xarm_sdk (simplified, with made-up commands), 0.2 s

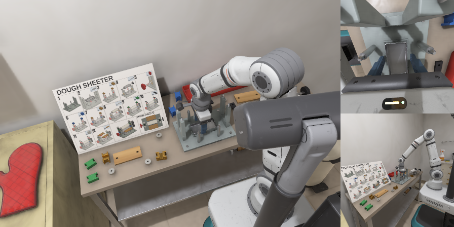R 435 132 805, 2 3 -100, 100 1 2, 66. Base. Camera -227 367 1697, 65 -11 -75, -28 -95 -10
arm.set_servo_cartesian([435.1, 131.7, 804.7, 178.6, -1.7, 90.4])
arm.set_gripper_position(513)
base.move(0.0, 0.0, 0.0)

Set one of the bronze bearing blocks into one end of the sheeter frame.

arm.set_servo_cartesian([433.3, 128.1, 842.3, 178.5, -1.8, 86.6])
